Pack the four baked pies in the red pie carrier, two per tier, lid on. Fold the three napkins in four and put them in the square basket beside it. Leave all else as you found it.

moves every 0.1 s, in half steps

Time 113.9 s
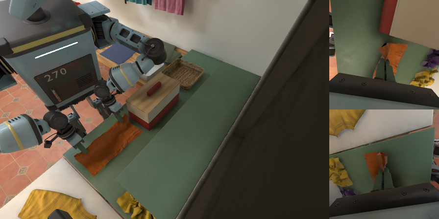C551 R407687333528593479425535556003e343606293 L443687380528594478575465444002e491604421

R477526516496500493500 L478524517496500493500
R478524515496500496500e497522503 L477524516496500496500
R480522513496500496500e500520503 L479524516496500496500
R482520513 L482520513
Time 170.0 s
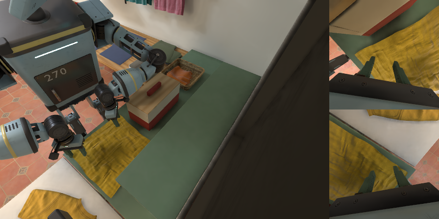C551 R402685328503600491401502489052e340606292 L440685378509600499517498401051e491622431

R528498486504534499506 L525496483498464504506
R528498486504534499500 L525496483498464504500
R529496487504534499505 L523498481498466504506
R527496488503534500500e518498502 L525498480498466504500
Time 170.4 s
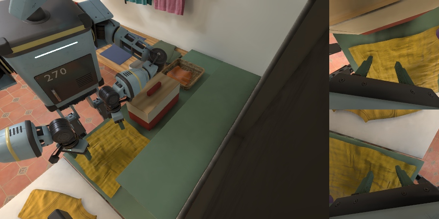C551 R408684325501600494401502516063e343608293 L445684374506600500543497410063e492622433

R527496488503534500506e518498502 L525496483498466504506
R529496487504536499500e515502502 L525496483498466504500
R528496486504536499506 L526496481498466504506
R528496486506534500500 L523496481498466504500
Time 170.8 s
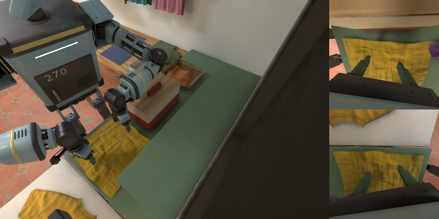C551 R414683322500600497409502542075e347608293 L451684370502600500565499424075e493623434

R529496487506532500504 L523496481498466504503
R523498490503526500500 L519498485500474503500
R516498494501520499500 L515498489500482503500
R507500496 L506498495499490501500
